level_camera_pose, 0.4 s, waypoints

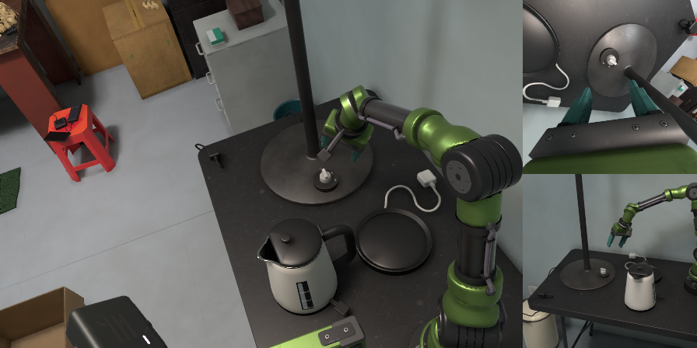R 37 798 741, -16 91 37, -84 -32 44, 66. Camera 1012, -14 75 65, 98 19 0
R509699435484591537416468544066

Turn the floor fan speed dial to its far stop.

R504711440488594532401485507024
